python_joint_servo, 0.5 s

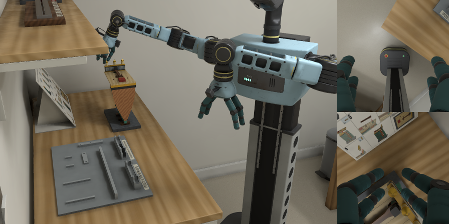R joints 94 114 -71 73 -110 89 -66, 207 -801 307, 13 -39 -91, -93 -36 1, 26, tips 19 -21 131, 19 21 131, -19 21 131, -19 -21 131. L joints 104 18 -85 83 -78 101 -23, 474 29 311, 0 0 -100, 0 -100 0, 112, tips 19 66 131, 19 -66 131, -19 -66 131, -19 66 131. Torso joints 764. Base. Camera 1430 554 822, -72 -56 -41, -61 79 -1
right.servo_j([1.645, 1.981, -1.242, 1.268, -1.922, 1.557, -1.149])
right.gripper.move(0.026)
right.move_thumb(0.019, -0.021, 0.131)
right.move_index(0.019, 0.021, 0.131)
right.move_middle(-0.019, 0.021, 0.131)
right.move_ring(-0.019, -0.021, 0.131)
left.servo_j([1.812, 0.316, -1.478, 1.456, -1.358, 1.761, -0.399])
left.gripper.move(0.112)
left.move_thumb(0.019, 0.066, 0.131)
left.move_index(0.019, -0.066, 0.131)
left.move_middle(-0.019, -0.066, 0.131)
left.move_ring(-0.019, 0.066, 0.131)
torso.move(0.764)
base.move(0.000, 0.000, 0.000)

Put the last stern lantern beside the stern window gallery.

right.servo_j([1.591, 2.026, -1.122, 1.292, -2.079, 1.601, -0.937])
right.move_index(0.019, 0.021, 0.132)
right.move_middle(-0.019, 0.022, 0.131)
right.move_ring(-0.019, -0.022, 0.131)
